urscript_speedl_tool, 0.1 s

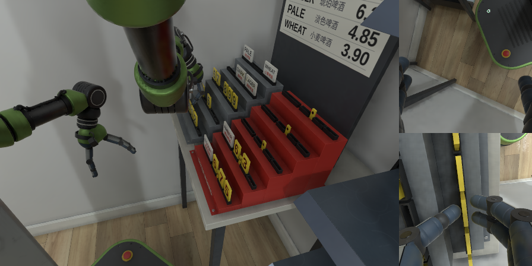R -33 473 788, -6 99 -9, -96 -8 -25, 11, tips 0 -14 145, 12 14 146, -12 14 146. L -291 577 566, 44 89 -13, -82 35 -46, 126, tips 0 75 145, 12 -74 147, -12 -74 147. Base. Camera 549, 1 62 78, 100 -1 0

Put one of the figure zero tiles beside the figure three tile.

speedl(in_tool([0.000, 0.000, 0.000, 0.00, 0.00, 0.00]), a=5) # right
rq_move(234) # right
set_thumb([0.000, -0.033, 0.014]) # right
set_index([0.000, 0.020, 0.017]) # right
set_middle([0.000, 0.018, 0.017]) # right
speedl(in_tool([0.000, 0.000, 0.000, 0.00, 0.00, 0.00]), a=5) # left
rq_move(0) # left
set_thumb([0.000, 0.000, 0.000]) # left
set_index([0.000, 0.000, 0.000]) # left
set_middle([0.000, 0.000, 0.000]) # left
set_base([0.000, 0.000, 0.00])
